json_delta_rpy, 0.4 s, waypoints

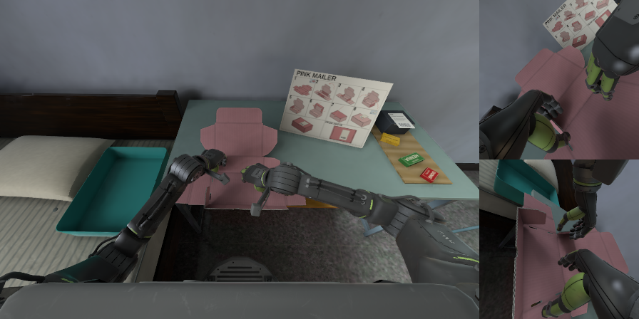R 400 -58 867, 15 -17 -97, 66 75 -3, 87, tips 15 -3 125, 21 97 126, 4 101 126, -12 99 122, -28 100 105. L 476 80 869, 14 -5 -99, -91 38 -15, 38, tips 15 -21 124, 21 -74 126, 4 -73 125, -12 -73 122, -28 -76 109. Base. Head 0 53. Camera 97 0 1432, 61 0 -80, 0 -100 0

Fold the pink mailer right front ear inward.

{"right": {"position": {"x": -29.9, "y": -38.0, "z": 24.9}, "rotation": {"roll": 7.1, "pitch": 9.2, "yaw": -9.2}, "grip": 0.77, "thumb": {"thumb_x": -0.4, "thumb_y": 5.6, "thumb_z": -0.6}, "index": {"index_x": 0.0, "index_y": -6.0, "index_z": -1.2}, "middle": {"middle_x": -1.0, "middle_y": -11.5, "middle_z": -0.3}, "ring": {"ring_x": 0.1, "ring_y": -7.2, "ring_z": -0.1}, "little": {"little_x": 0.7, "little_y": -9.6, "little_z": 4.4}}, "left": {"position": {"x": -7.9, "y": -7.7, "z": -0.1}, "rotation": {"roll": -0.3, "pitch": -0.6, "yaw": -17.3}, "grip": 0.52, "thumb": {"thumb_x": -0.1, "thumb_y": 6.3, "thumb_z": 0.0}, "index": {"index_x": 0.0, "index_y": -4.0, "index_z": 0.0}, "middle": {"middle_x": 0.0, "middle_y": -5.9, "middle_z": 0.0}, "ring": {"ring_x": 0.0, "ring_y": -5.2, "ring_z": 0.0}, "little": {"little_x": 0.0, "little_y": -5.2, "little_z": 0.0}}}
